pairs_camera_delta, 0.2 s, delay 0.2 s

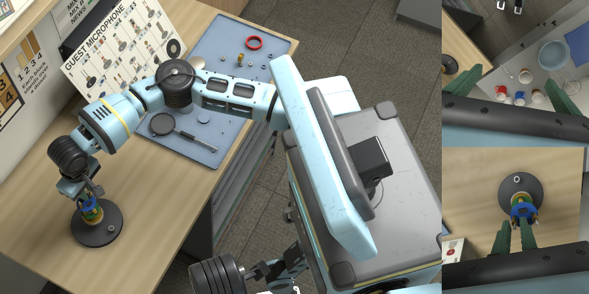R -353 120 1399, -1 49 87, -50 76 -42, 17. L -8 306 988, -1 49 87, 24 85 -48, 110. Base. Camera 1464, 1 -49 -87

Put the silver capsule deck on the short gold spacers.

R: position x=+21 y=-42 z=-22 | L: position x=+1 y=+0 z=+0 | base forward=+0 left=+0 turn_left=+0.0
